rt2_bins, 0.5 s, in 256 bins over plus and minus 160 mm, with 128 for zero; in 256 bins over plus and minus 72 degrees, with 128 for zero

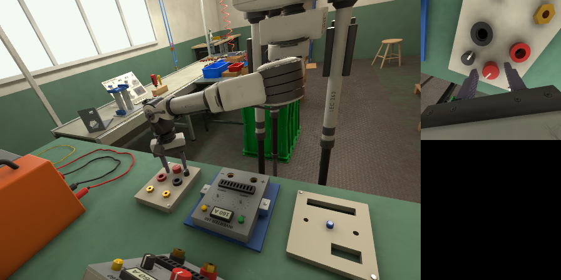R 633 -297 43, 0 0 -100, 65 -76 0, 52. Camera 1027 161 468, -70 -51 -50, -49 85 -17

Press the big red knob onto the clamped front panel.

0 128 128 128 128 128 128 255
